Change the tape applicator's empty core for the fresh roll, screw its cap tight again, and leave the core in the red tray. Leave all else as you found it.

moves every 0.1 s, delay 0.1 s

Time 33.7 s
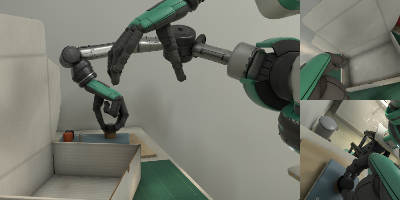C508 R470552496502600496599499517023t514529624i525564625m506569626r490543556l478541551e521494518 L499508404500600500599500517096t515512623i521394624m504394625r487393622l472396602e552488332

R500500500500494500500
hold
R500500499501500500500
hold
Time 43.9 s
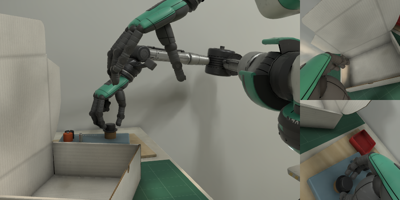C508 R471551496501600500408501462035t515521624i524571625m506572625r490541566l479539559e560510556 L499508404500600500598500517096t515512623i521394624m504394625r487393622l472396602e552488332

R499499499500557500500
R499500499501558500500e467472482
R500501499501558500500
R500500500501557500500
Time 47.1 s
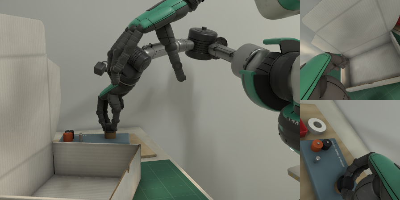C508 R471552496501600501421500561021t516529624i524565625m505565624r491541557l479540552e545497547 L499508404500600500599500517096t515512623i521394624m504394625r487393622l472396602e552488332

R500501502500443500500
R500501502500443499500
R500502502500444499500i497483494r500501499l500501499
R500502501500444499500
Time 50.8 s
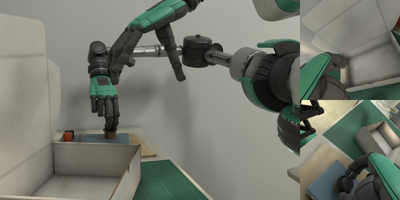C508 R471550497500600501512501401035t515521624i523572625m506571625r490540564l478540556e544503548 L499508404500600500599500517096t515512623i521394624m504394625r487393622l472396602e552489332

R500500500499557501500r500500502l500500502e541515524
R500500500499556501500
R500499499499555501500
R501500499500555501500
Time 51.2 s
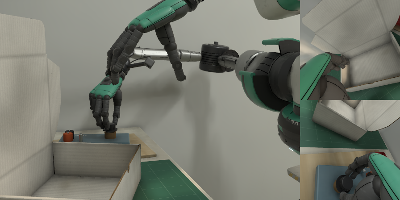C508 R471550497501600501447501415035t515522624i523572625m507572625r490540566l478540559e556507554 L499508404500600500599500517096t515512623i521394624m504394625r487393622l472396602e552488332

R500498499500554501500l501499501
R500499499500555501500
R500500499500556501500
R500500499500557501500
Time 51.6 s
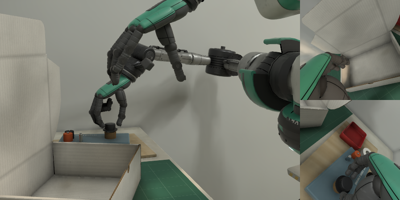C508 R471550496500600500401500483035t515522624i523572625m507572625r490540566l479539560e558509556 L499508404500600500598500517096t515512623i521394624m504394625r487393622l472396602e552488332

R499500499500558500500
R499500499500558500500e459469473
R500501499501557499500
R500501500501557499500e458473463
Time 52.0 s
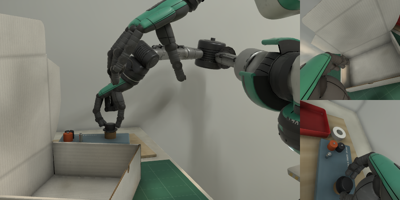C508 R471550496500600499413500550035t515522624i523572625m507572625r490540566l479539560e548502550 L499508404500600500598500517096t515512623i521394624m504394625r487393622l472396602e552488332

R500501500501558499500e460476459
R500501500501558499500
R501501499501557499500e468490461
R501502499500557499500e473494464
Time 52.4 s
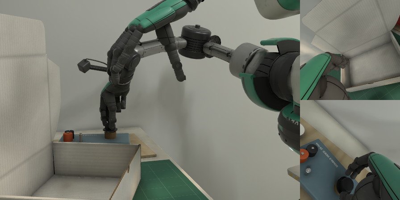C508 R471551497499600500483500599035t515522624i523572625m507572625r490540566l479539560e530492532 L499508404500600500598500517096t515512623i521394624m504394625r487393622l472396602e552488332

R501501499500556499500e479493467
R501500500500549499500e485495474
R500499500500538500500e490496481
R500499500500523500500
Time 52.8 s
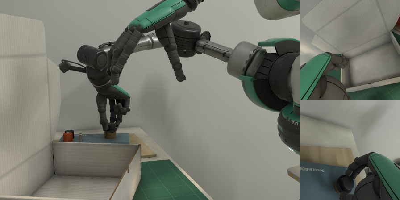C508 R471551496500600500552499585035t515522624i523572625m507572625r490540566l479539560e524490521 L499508404500600500598500517096t515512623i521394624m504394625r487393622l472396602e552488332

hold
R501500501500502500500
hold
hold
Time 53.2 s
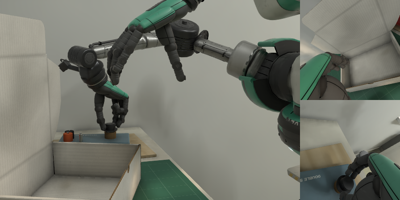C508 R471551496500600501564499577035t515522624i523572625m507572625r490540566l479539560e523490520 L499508404500600500599500517096t515512623i521394624m504394625r487393622l472396602e552488332

R500500500500499500500t500504500i501497500m500496500
R500500500500497500500t500510500i501492500m500491500
R500500501500494500500t500508501i500492501m500493501
R500499501500493500500t500507499i499498500m499498500r500500499l500500499
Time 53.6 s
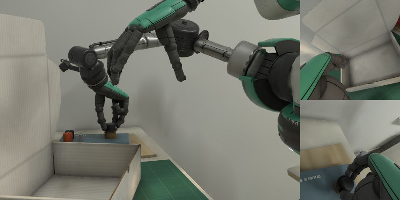C508 R471551496500600501562499578027t515526624i524568625m507568625r490540566l479539560e523490520 L499508404500600500599500517096t515512623i521394624m504394625r487393622l472396602e552488332

R500499501500489500500t502519493i498494497m499494496r500500497l500500498
R500499500500480500500t503533486i498487495m499488493l501500497
R500497501500467500500t504534484i498484494m500486493r500500497
R500496501500455500500t503535485i498482495m500484494r500500497l501501497
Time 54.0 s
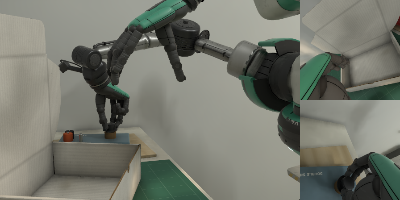C508 R470551496501600500549499587021t516529624i523566625m506565624r490540564l479539558e525490522 L499508404500600500598500517096t515512623i521394624m504394625r487393622l472396602e552488332

R500497501500447501500t503534485i498482494r500500497
R500497501500443501500r500500497l500500498
R500498501500443500500t503535484r500500497l500500498
R499498501500443500500
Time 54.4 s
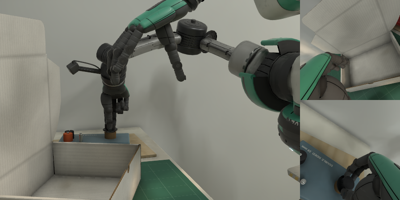C508 R471551496500600500474500596021t516529624i524565625m506564625r490540560l479540554e535491536 L499508404500600500599500517096t515512623i521394624m504394625r487393622l472396602e552488332

R499498501500443500500r500501498l500501498
R500498501500443501500
R500498501500443500500
R500498501500443500500r499501499l500501499
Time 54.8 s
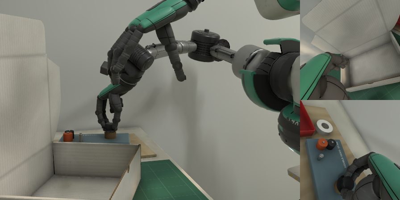C508 R471552496501600501419500558021t516529624i524565625m506564625r491541558l479540552e546498547 L499508404500600500599500517096t515512623i521394624m504394625r487393622l472396602e552488332

R500498502500442500500
R500498502499442500500
R500497502499443500500t502535484r500501499
R500497501499443500500
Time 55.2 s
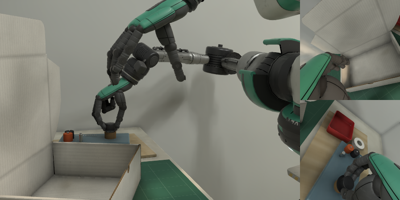C508 R471552496501600501403501474020t516529624i524565625m506564625r490542557l478541551e560511556 L499508404500600500598500517096t515512623i521394624m504394625r487393622l472396602e552488332

R500497501500443500500
R500497500500443499500
R500497500499443499500
R500497500499442499500
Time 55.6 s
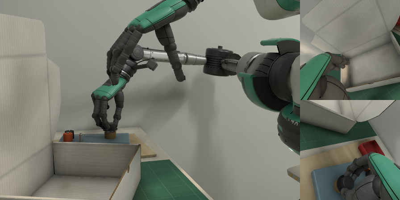C508 R471551497500600502441502419020t516530624i524566625m506565625r490542556l478541551e557509555 L499508404500600500598500517096t515512623i521394624m504394625r487393622l472396602e552488332

R500498500499442499500
R500498499500443499500t503533485m500483492r500501499
R500499499500443499500
R500499499500443499500
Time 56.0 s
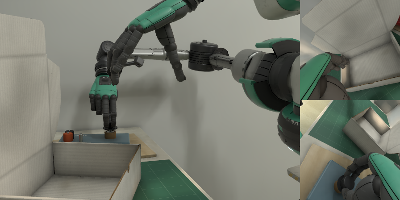C508 R471550497500600501515501401020t514530624i524566625m506566625r490542556l478541551e542504546 L499508404500600500599500517096t515512623i521394624m504394625r487393622l472396602e552488332

R501499499499443499500
R501499499500443500500
R501499499500443500500
R500499499500442500500
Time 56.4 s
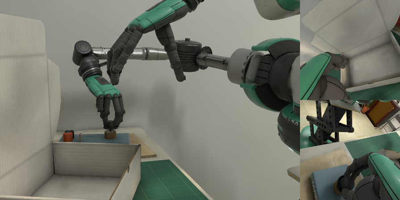C508 R471550496500600499581500441020t514530624i524566625m507566625r490543556l478541551e527504532 L499508404500600500599500517096t515512623i521394624m504394625r487393622l472396602e552488332

R500498499501446500500
R500496501501456501500
R500498501501469500500
R500498502500484500500
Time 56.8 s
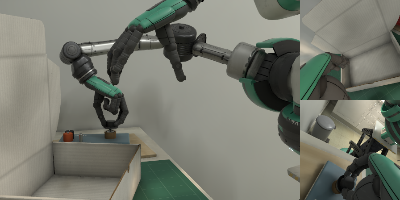C508 R471549496500600499599500514020t514530624i524566625m507566625r490543556l478541551e522491518 L499508404500600500598500517096t515512623i521394624m504394625r487393622l472396602e552488332

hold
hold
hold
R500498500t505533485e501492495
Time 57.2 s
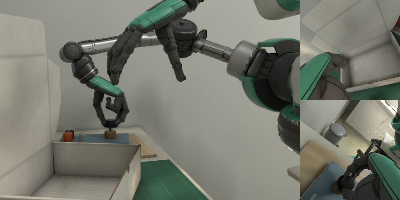C508 R471549496500600499598500522020t514530624i524566625m507566625r490543556l478541551e522490517 L499508404500600500599500517096t515512623i521394624m504394625r487393622l472396602e552488332

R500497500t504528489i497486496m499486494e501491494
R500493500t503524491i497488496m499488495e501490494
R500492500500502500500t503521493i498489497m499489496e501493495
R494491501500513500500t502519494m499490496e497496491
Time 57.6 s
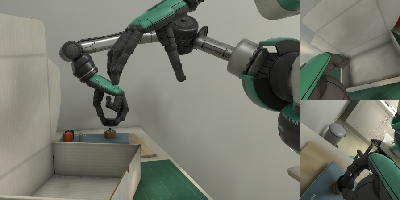C508 R471547496500600499598500522021t515530624i524566625m506566625r490543556l478541551e522488515 L499508404500600500599500517096t515512623i521394624m504394625r487393622l472396602e552488332

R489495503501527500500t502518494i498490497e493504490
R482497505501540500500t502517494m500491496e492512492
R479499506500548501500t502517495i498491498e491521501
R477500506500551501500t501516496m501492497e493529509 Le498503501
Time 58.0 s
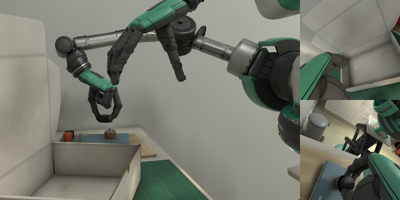C508 R465545498500600500598500482021t515529624i523566625m506565625r490543556l478541551e520488512 L499508404500600500599500517096t515512623i521394624m504394625r487393622l472396602e552488332

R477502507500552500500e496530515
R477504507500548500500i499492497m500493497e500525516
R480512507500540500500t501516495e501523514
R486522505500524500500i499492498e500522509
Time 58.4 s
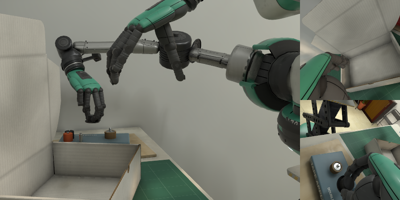C508 R456546500500600500565500424022t515529624i523566625m506565625r490543556l478541551e518499516 L499508404500600500599500517096t515512623i521394624m504394625r487393622l472396602e552488332

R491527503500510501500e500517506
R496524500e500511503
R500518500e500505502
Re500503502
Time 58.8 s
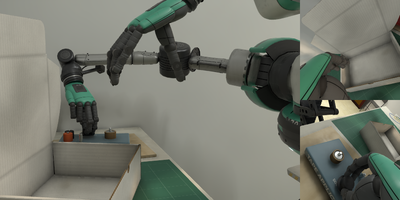C508 R453556501500600500553500415022t515529624i524566625m506565624r490543556l478541551e518506518 L499508404500600500599500517096t515512623i521394624m504394625r487393622l472396602e552489332

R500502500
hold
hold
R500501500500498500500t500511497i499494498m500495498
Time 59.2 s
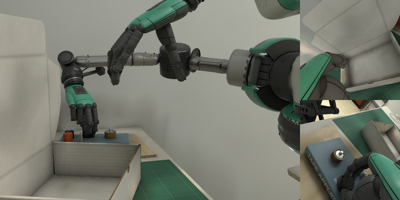C508 R453557501500600500554500416022t515529624i524566625m506565624r490543556l478541551e518507518 L499508404500600500599500517096t515512623i521394624m504394625r487393622l472396602e552489332

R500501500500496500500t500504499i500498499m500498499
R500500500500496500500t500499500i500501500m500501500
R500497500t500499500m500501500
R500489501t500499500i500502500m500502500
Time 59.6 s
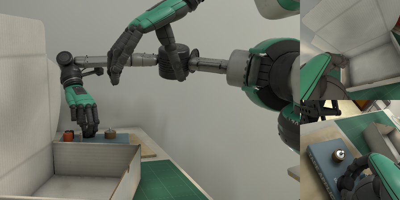C508 R453557501500600500557500418025t515527624i524567625m506567625r490543556l478541551e517508517 L499508404500600500598500517096t515512623i521394624m504394625r487393622l472396602e552489332

R502480500t500498500i500503500m500502500
R513474497500501500500t500494500i500506500m500506500r500499501l500499501
R525474494500502500500t500493500i500506500m500507500r500499502l501498503e525480538
R534481492500502500500m500504500r500498506l500498505e532482544
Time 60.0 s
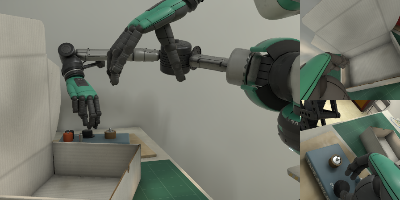C508 R457548500500600500556500417036t515522624i524573625m506573625r490542557l478540552e522502524 L499508404500600500599500517096t515512623i521394624m504394625r487393622l472396602e552489332

R536491491500502500500m500502500r500499504
R531499492500502500500l500500502
R521499494r500500502l501500502
R511499497
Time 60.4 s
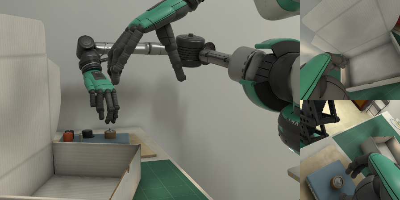C508 R469546497499600501554501416040t515519624i524575625m506574625r490541561l478539556e530500535 L499508404500600500598500517096t515512623i521394624m504394625r487393622l472396602e552489332

Rr500500502
R501500500r500500502l500500502
Rr500500502
Rr500500502
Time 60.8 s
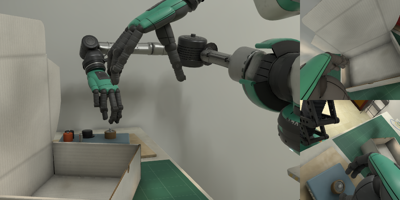C508 R470546497500600500554500416040t515519624i524575625m506574625r490541564l479539559e533500537 L499508404500600500599500517096t515512623i521394624m504394625r487393622l472396602e552489332

R501502500
R501508500r500499501
R501515501500501499500
R501520501
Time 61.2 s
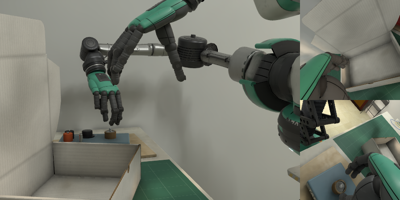C508 R471548496500600500554500416040t515519624i524575625m506574625r490540566l479539559e533501538 L499508404500600500599500517096t515512623i521394624m504394625r487393622l472396602e552489332

R501520501
R501516501
R501510501
R501504500e500499500
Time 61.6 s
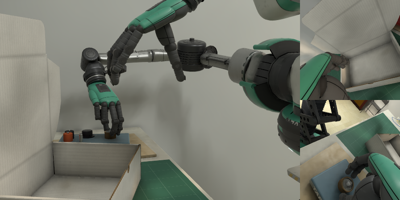C508 R471555497501600500553500415040t515519624i524575625m506574625r490540566l479539559e533504538 L499508404500600500599500517096t515512623i521394624m504394625r487393622l472396602e552489332

Re499497499
hold
hold
Rt500502500i500499500m500499500
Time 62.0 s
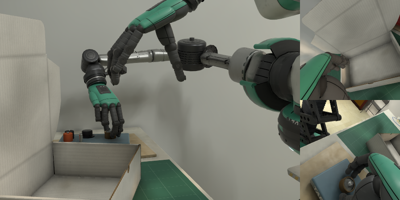C508 R471556497501600500553500415040t515520624i524574625m506574625r490540566l479539559e533503538 L499508404500600500599500517096t515512623i521394624m504394625r487393622l472396602e552489332

Rt500505500i500496500m500496500
hold
Rt500504500i500496500m500496500
Rt500504500i500496500m500496500
Rt500499500i500499500m500499500
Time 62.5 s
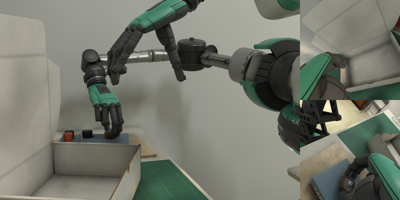C508 R471556497501600500553500415030t515524624i524570625m506570625r490540566l479539559e533503538 L499508404500600500598500517096t515512623i521394624m504394625r487393622l472396602e552489332

Rt500503499i499500500m500499500r500500499
Rr500500497l500501498
Rt500504500i500499500m500498500
R500497500r500500497l501500497
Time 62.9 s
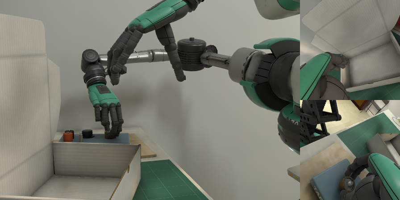C508 R471556497501600500553500415029t515526624i523569625m506570625r490540564l478540558e533503538 L499508404500600500599500517096t515512623i521394624m504394625r487393622l472396602e552489332

R500493500r500501498l501500498
R500487500t500504499i500498500m500497499
R500481499499501500500m500496499r500501499
R491478495499508500500l500500499
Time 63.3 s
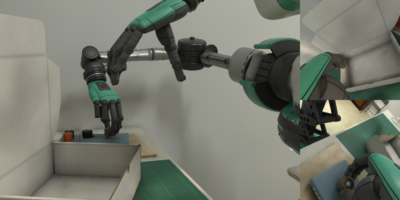C508 R471552497501600500553500415027t515526624i524568625m506569625r490541561l479540556e533502538 L499508404500600500599500517096t515512623i521394624m504394625r487393622l472396602e552489332

R480479491500518500500
R466487484500527500500e490492488
R455494478500533500500e486492481
R449499475500536501500e483497479
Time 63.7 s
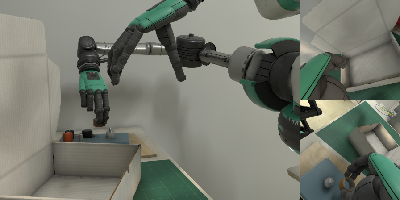C508 R462546492501600499529499404026t515526624i524567625m506568625r491541561l479540555e531500536 L499508404500600500598500517096t515512623i521394624m504394625r487393622l472396602e552489332

R447500474500537501500e481504478
R448501474500537501500e482504477
R447500474500537501500e484499473
R449499474500536501500
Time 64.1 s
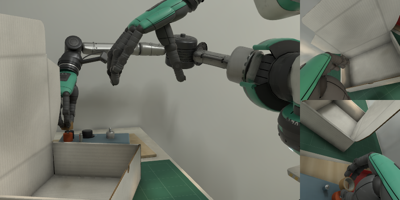C508 R441546482501600499479500402026t515527624i524567625m506568625r491541561l479540555e524500526 L499508404500600500598500517096t515512623i521394624m504394625r487393622l472396602e552489332

R451500476500534501500
R458505479500530501500
R466510484501526501500
R479513490501519501500
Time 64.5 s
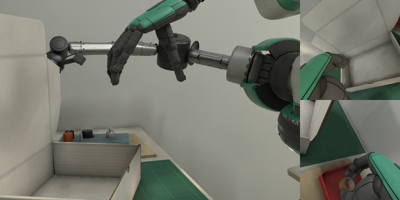C508 R421547472501600499436500423026t515527624i524567625m506568625r491541561l479540555e516501510 L499508404500600500598500517096t515512623i521394624m504394625r487393622l472396602e552489332

R490513495500513501500
R497510499
R499504500500503501500
hold
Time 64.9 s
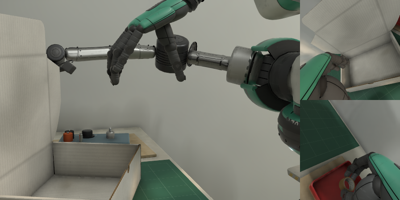C508 R419551471500600499427499431025t515527624i524567625m506568625r491541561l479540555e515502509 L499508404500600500599500517096t515512623i521394624m504394625r487393622l472396602e552489332

R500499500500500501500
hold
hold
R501506500t499503500
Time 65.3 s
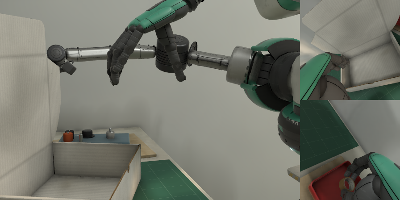C508 R418551471499600499427499431025t515527624i524567625m506568625r491541561l479540555e515501510 L499508404500600500599500517096t515512623i521394624m504394625r487393622l472396602e552489332

R500512500501500500500
R500517501501500499500e498504497
R500516501i500499500m500497499
R500515501
